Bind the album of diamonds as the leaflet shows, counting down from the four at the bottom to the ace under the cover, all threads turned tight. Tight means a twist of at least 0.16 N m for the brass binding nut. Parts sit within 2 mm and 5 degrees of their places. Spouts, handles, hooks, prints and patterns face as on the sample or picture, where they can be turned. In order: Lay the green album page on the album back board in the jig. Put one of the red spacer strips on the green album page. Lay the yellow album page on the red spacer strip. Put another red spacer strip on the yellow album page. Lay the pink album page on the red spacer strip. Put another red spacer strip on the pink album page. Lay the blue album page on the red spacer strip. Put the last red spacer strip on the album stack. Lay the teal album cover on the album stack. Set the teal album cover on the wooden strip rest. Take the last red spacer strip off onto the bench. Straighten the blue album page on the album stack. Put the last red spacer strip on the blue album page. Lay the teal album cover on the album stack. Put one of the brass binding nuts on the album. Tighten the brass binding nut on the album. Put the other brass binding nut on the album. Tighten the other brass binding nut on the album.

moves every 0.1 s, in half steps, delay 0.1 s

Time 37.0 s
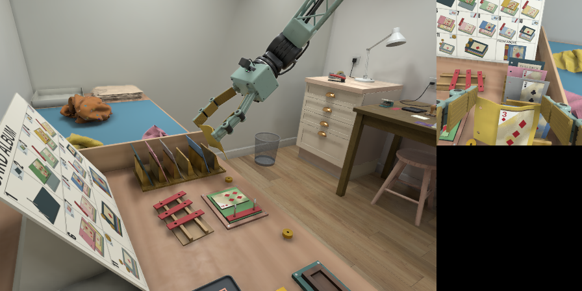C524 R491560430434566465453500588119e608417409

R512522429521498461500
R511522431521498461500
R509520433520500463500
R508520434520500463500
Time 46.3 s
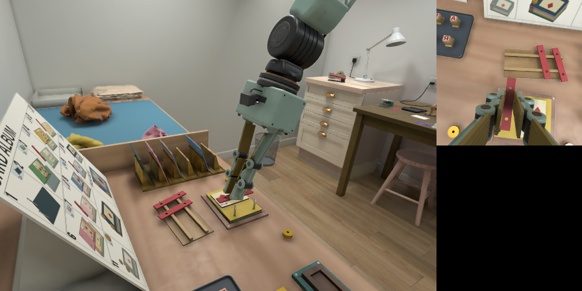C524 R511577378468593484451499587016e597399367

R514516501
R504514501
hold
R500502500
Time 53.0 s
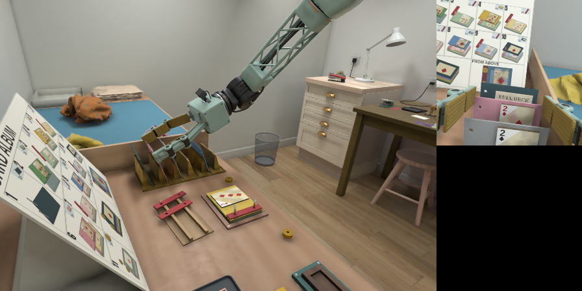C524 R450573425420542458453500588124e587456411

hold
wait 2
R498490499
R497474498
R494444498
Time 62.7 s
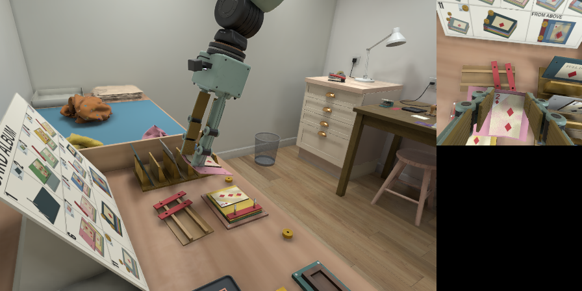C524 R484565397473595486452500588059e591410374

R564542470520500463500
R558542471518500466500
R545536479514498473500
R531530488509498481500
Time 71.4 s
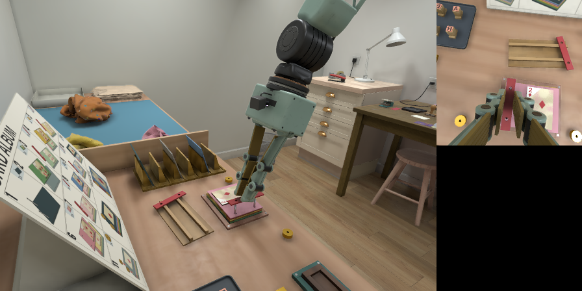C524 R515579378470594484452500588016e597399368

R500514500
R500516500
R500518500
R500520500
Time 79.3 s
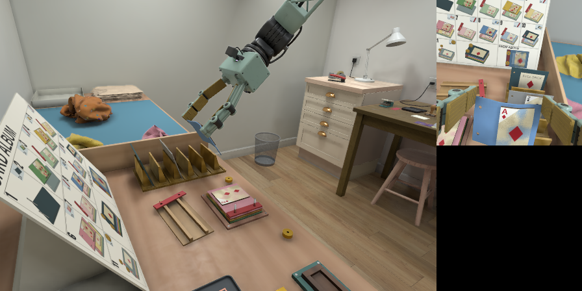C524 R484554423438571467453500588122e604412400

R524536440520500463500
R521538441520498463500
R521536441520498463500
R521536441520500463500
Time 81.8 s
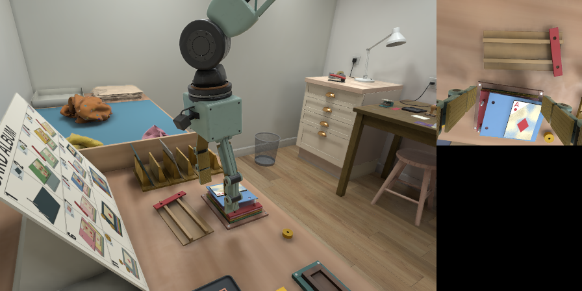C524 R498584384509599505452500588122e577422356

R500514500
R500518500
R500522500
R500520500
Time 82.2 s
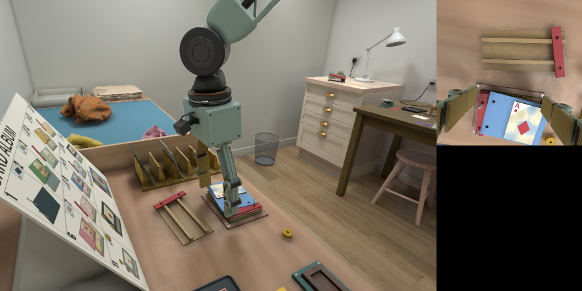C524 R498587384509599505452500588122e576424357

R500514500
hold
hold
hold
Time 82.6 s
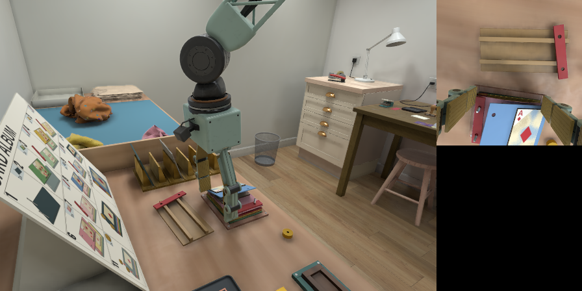C524 R498590384509599505452500588122e575426357

hold
R501502498500500500515
hold
hold
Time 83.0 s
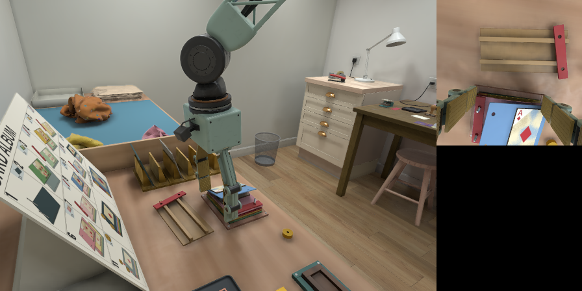C524 R498590383509599506452499588129e575425357

hold
hold
hold
R499488502
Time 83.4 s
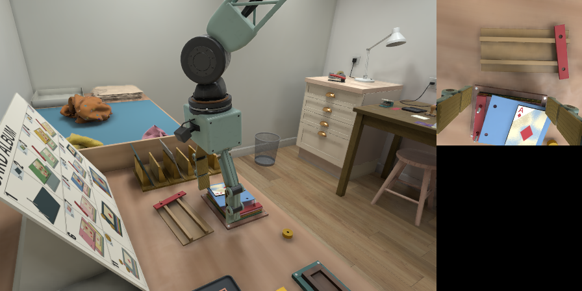C524 R498590383509599506452499588137e575426357

R499474502
R500450500
R500436500
R494430501497498500500
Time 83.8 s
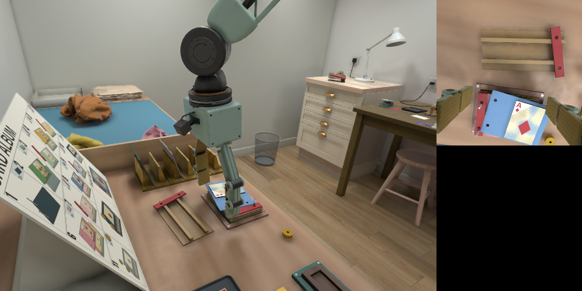C524 R498585384509599506452499588137e576422356

R485436504495496504460
R474454506492494507460
R465470507490490510460
R454492509487486515460
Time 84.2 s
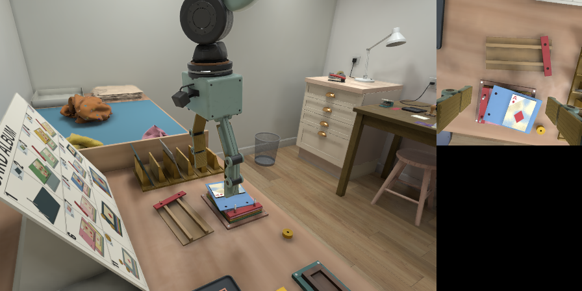C524 R495572384505600503449500586136e581415357

R445510512484484518460
R434522516484482523460
R429530515481480526460
R427534516480480527460
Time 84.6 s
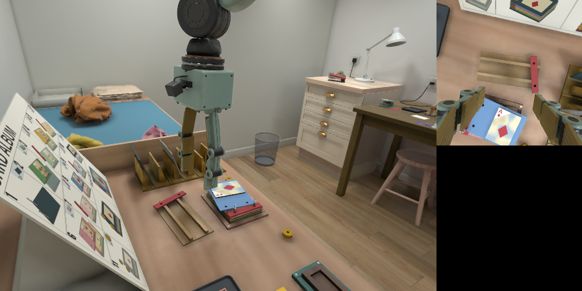C524 R485572386495600494440502580088e580419363

R429534515480480527460
R439536512482484524466
R455534511485488521500
R474530506
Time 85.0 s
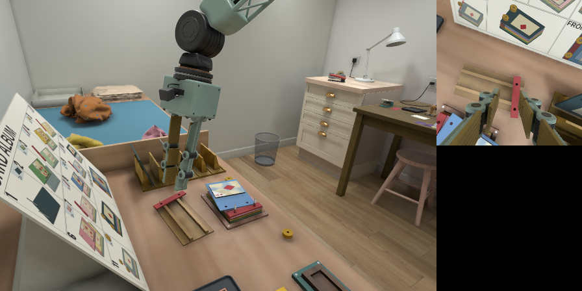C524 R471579389482596480429502570030e577430372

R490524503496498509500
R497514500
hold
hold
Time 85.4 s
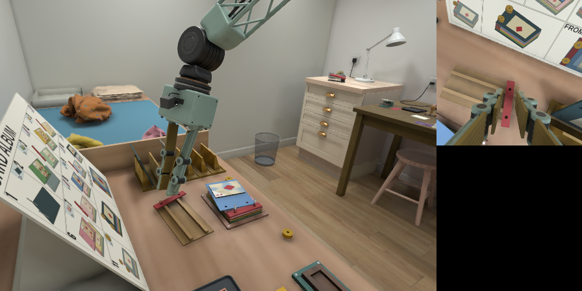C524 R467584390477594475427500568025e576435375

R501498498500500500500
hold
hold
R500508500
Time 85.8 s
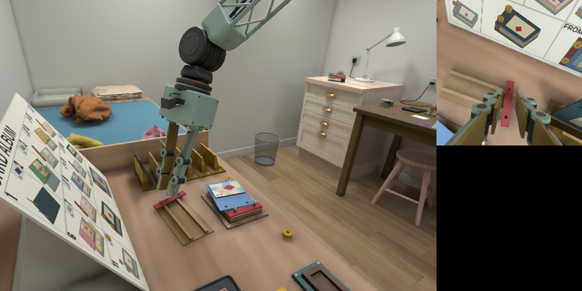C524 R467584390477594475427500568025e576435375

R500516500
R500526500
R501528498
R501524498
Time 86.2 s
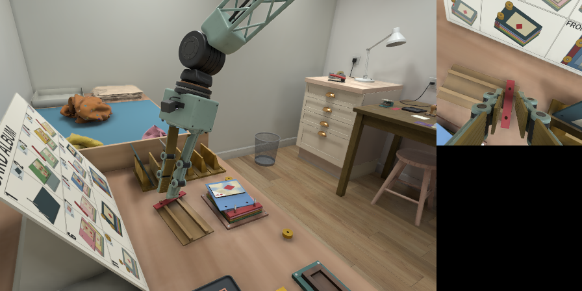C524 R467587390477594475427500568025e575438376

R500516500
R502506501
hold
R500500500
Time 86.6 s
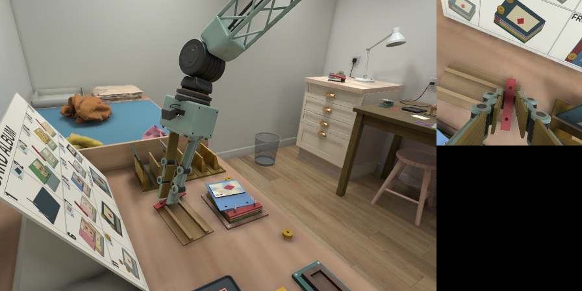C524 R467590390477594475427500568025e574439376

hold
R500502500500500500488
hold
hold
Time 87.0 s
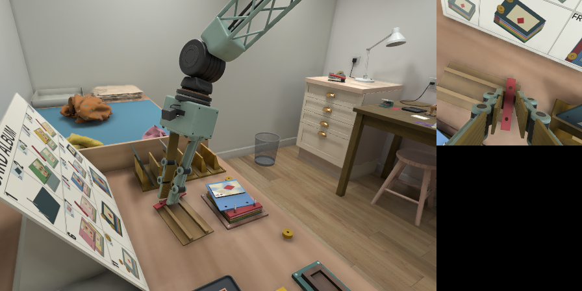C524 R467590390477594475427500568025e574439376

hold
hold
hold
R501478498
R504458498
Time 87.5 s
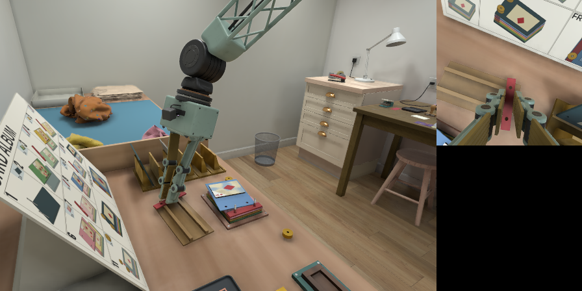C524 R468590390477594475427500568016e574439376

R521444495500504500500
R541454491501508498500
R569466483501514498500
R588480478498516499500
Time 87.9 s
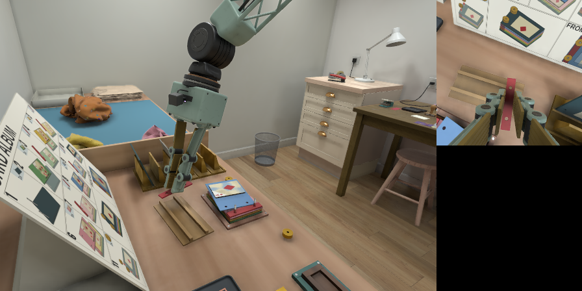C524 R473580388475594476430499571016e579429374

R601490477498518499500
R601492477500520497500
R602492475500520497500
R600492474498518496500
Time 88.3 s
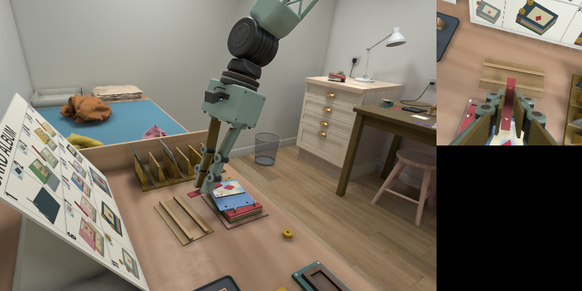C524 R493578384471594480441498581016e589412372

R596494476499516494500
R585496478499514494500
R562506483499510494500
R537510490498506496500
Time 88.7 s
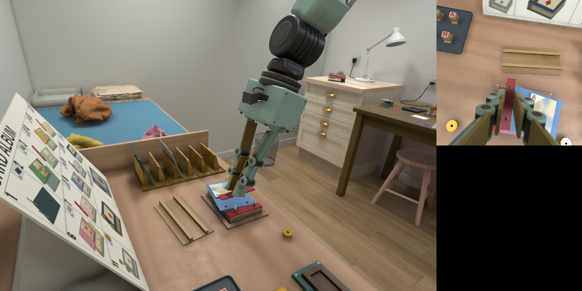C524 R512577379468594484451498587016e597400369

R515516493
R505514496
R501508498500500497500
R500504500
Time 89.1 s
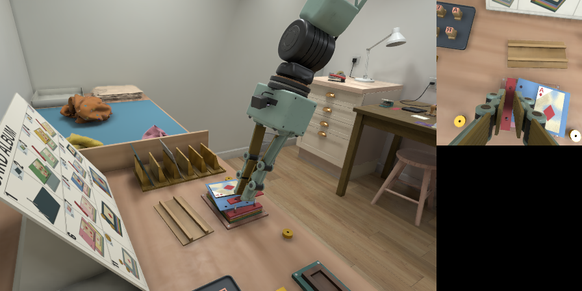C524 R515579378469594484452499588016e598399368

hold
hold
R500504500
R500506500
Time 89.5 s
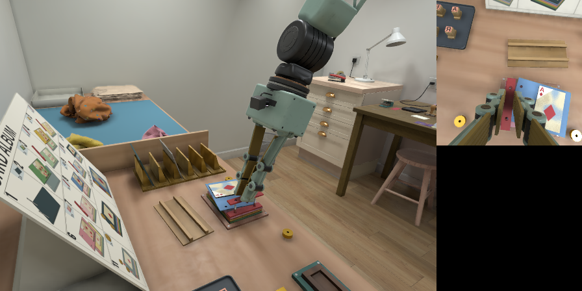C524 R515579378470594484453500588016e598399368

R500510500
R500512500500498500500
R500512500
R500514500
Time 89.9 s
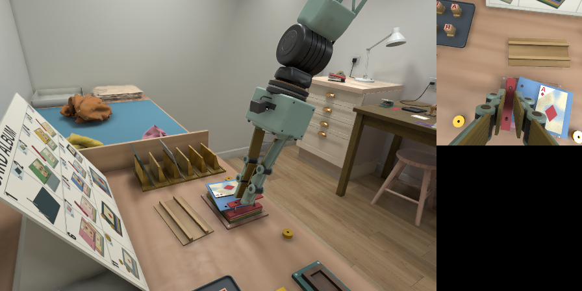C524 R515582378470594484452500588016e597400369

R500516500
R500518500
R500516500
R500510500
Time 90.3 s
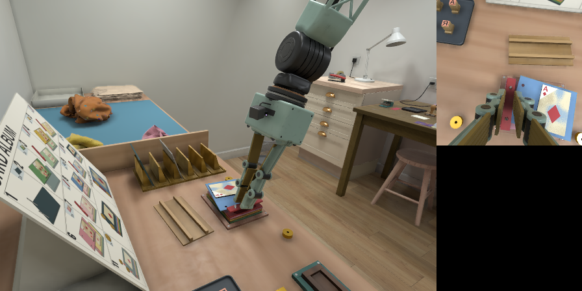C524 R515585378470594484452500588016e595403370

hold
R500502500
hold
hold
R500500500500500500509
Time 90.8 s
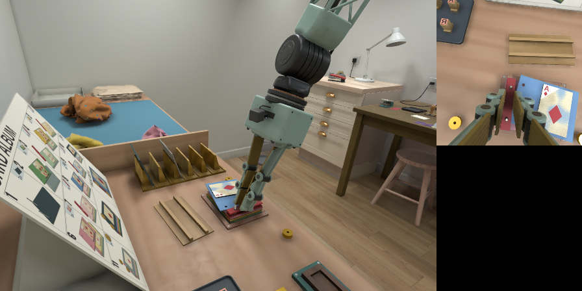C524 R515586378470594484452500588016e594404370

hold
hold
hold
hold
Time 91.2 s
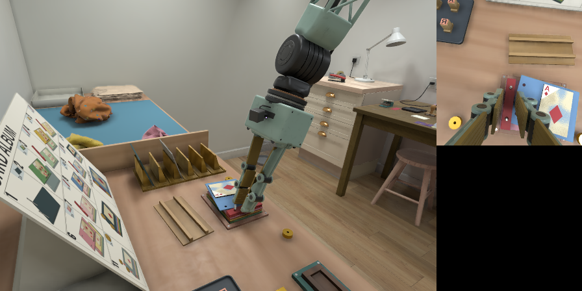C524 R515586378470594484452500588025e594404370

hold
hold
R500484500
R500466500
R496442502499500502500
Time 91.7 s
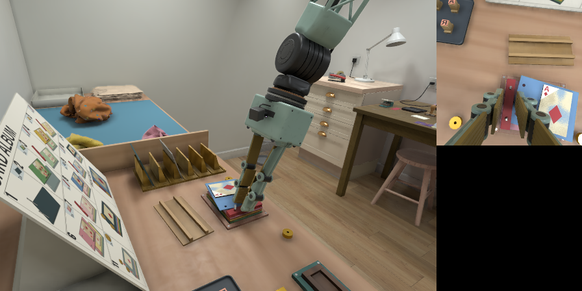C524 R515584379470594484452500588025e595403370

R488432506498500503540
R473434517495500506540
R457448528493500512540
R435468542490500517540
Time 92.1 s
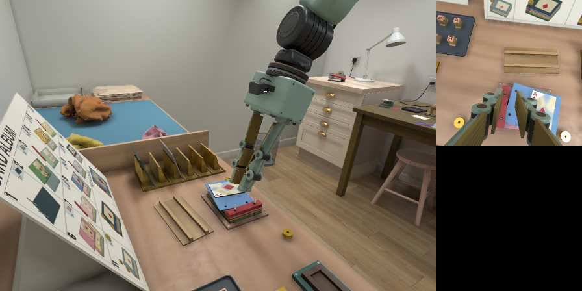C524 R512571380467593482452500588029e601396369

R421480551486500522540
R408488559486500527540
R405492562485500531540
R402492563484500533540
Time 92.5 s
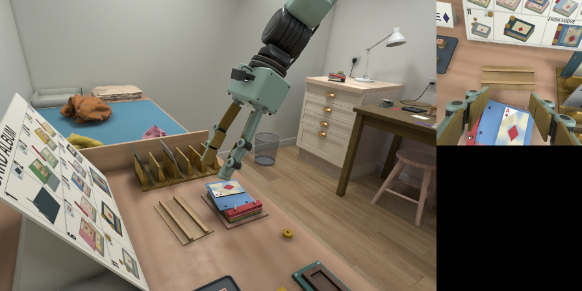C524 R496567391455585475452501588085e600401377

R402496563484502533540
R402494563484502533537
R401492561485502534500
R401494564484502535500
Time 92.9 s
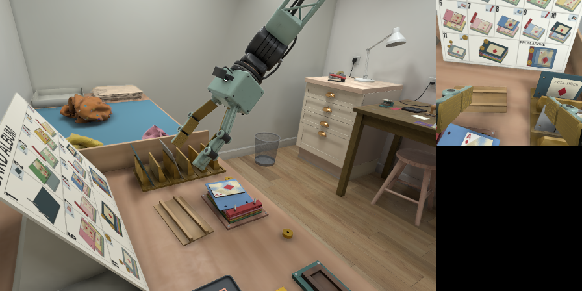C524 R476565403440572466451501587142e595415390

R402494563484504535500
R402494563484504535500
R405494559485504534500
R415500552486504529500
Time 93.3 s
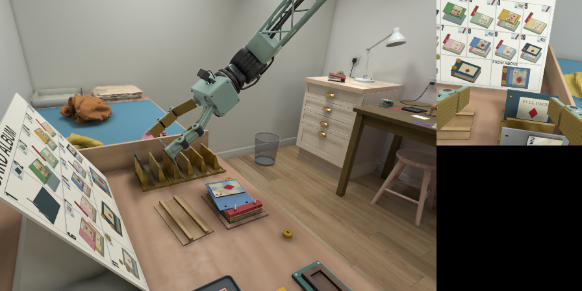C524 R457564415428556459451501587143e590433401

R429506540488504526500
R455512521
R475518504
R490510497500504507500
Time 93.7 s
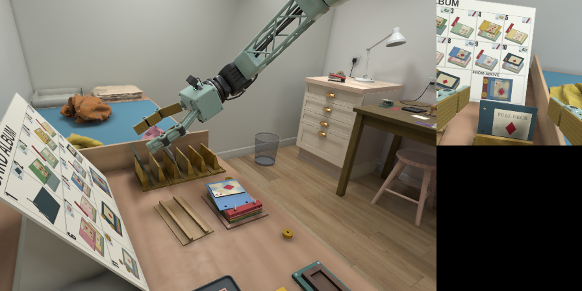C524 R445565422422544456451501587143e586452408

hold
hold
hold
R498504499
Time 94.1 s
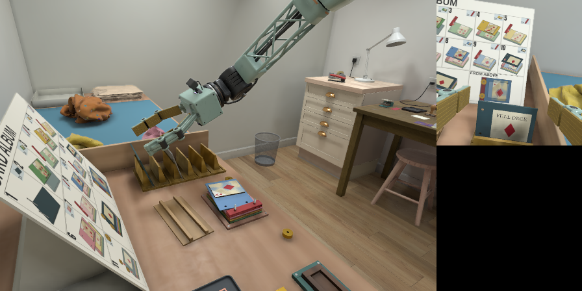C524 R444566422421542457452500588143e585453408

R495510496
R489518495
R485524494
R485526494499502502500
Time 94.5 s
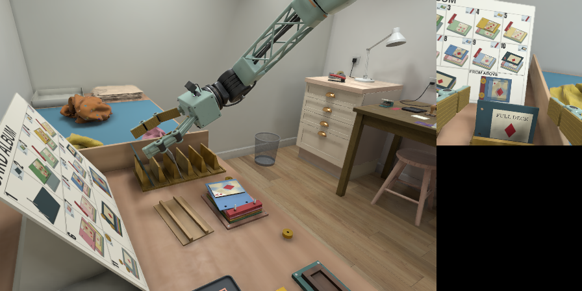C524 R442569421421543457452500588143e584455408

R488526493
R491520496
R492510497
hold
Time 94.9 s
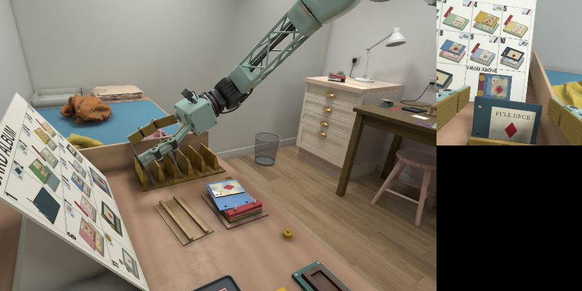C524 R440573420420542457453500588143e582461407

hold
R500500500500500500479
hold
hold
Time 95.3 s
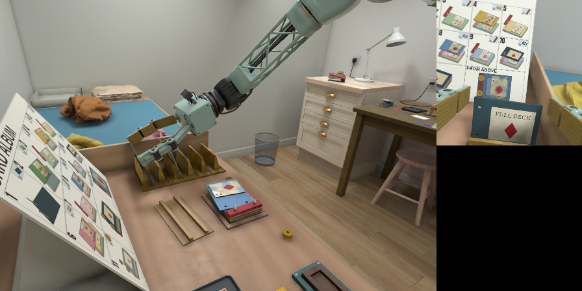C524 R440574420420542457453500588142e582461407

hold
hold
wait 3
R498488499
R497472498
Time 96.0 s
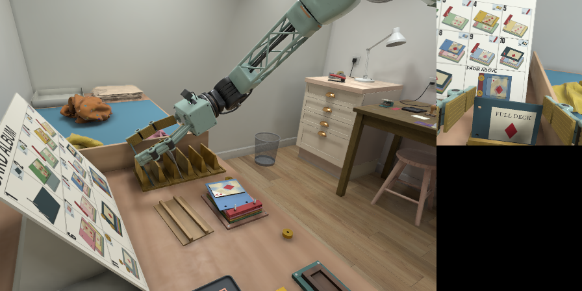C524 R440574420420542457453500588124e582461407

R495442496
R494420495
R492404494
R492406494
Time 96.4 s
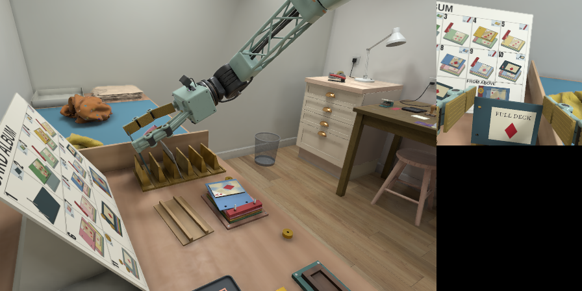C524 R439561419420541457453500588124e583454405

R496416492502498497500
R503426490505498494500
R513446485505500489500
R524468480508500486500
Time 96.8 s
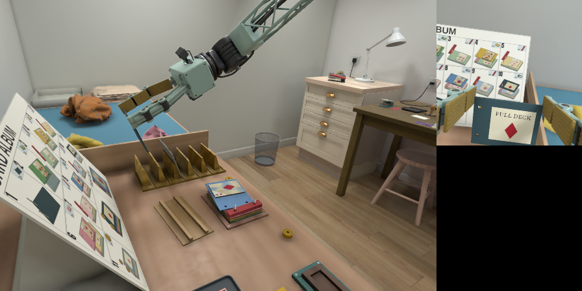C524 R439543416422546458453500588124e587437400

R538494475511500478500
R550516469514498473500
R560532465516498467500
R566546464520500463500
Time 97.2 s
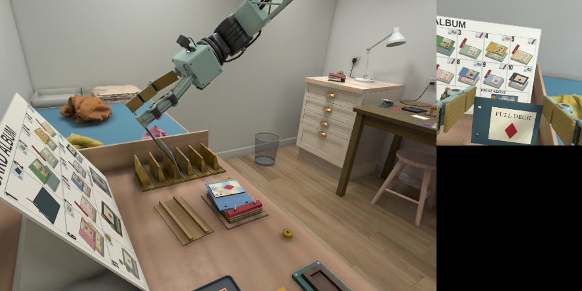C524 R447544412428559462453500588124e590428395

R567548462519500460500
R570548462519498460500
R570550462519498460500
R571552460521498461500
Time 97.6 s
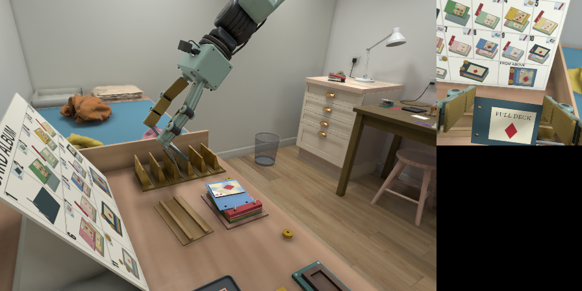C524 R461554404445578471453500588124e591418386

R568550461521500461500
R570550462521500458500
R570550462521500458500
R570548462521498458500
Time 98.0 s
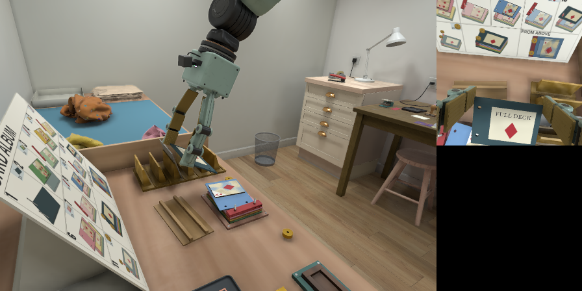C524 R475564397466592482453500588124e589413376

R570548462521498461500
R568550461521500461500
R567550462521500461500
R562546466520500463500
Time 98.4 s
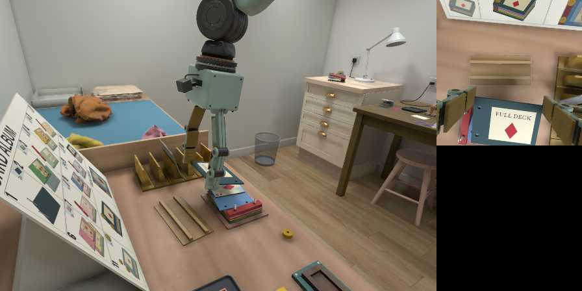C524 R489573389490599495453500588124e585414365

R550542475515500469500
R535536483511500478500
R518528493
R506518495502500494500
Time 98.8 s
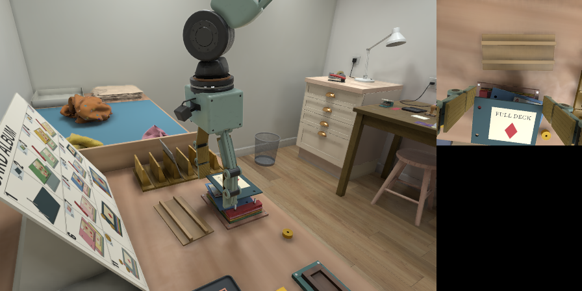C524 R498581384507600504453500588124e579419357

R501508498
hold
R500500500
hold
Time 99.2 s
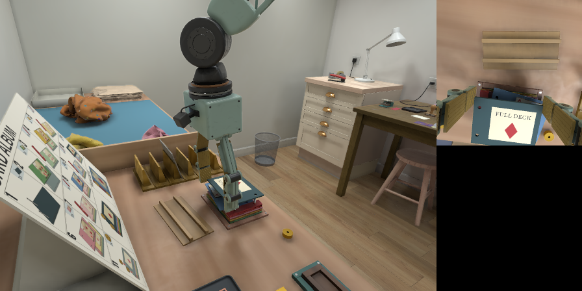C524 R498583384509600505453500588124e577421357

hold
R500504500
R500508500
R500512500
R500514500
R500516500
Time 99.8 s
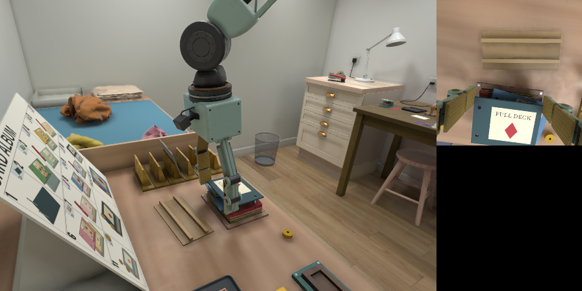C524 R498584384509600505453500588124e577422357

R500518500
R500516500
R500514500
R500508500
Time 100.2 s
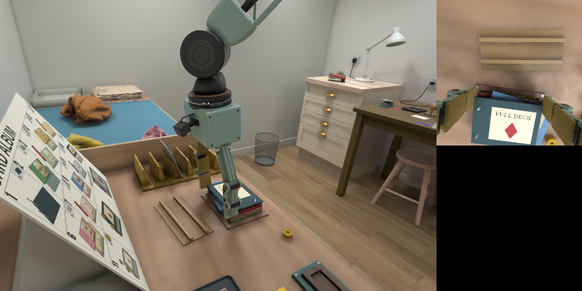C524 R498588384509600505453500588124e575424357

hold
hold
hold
R501500498500498500513
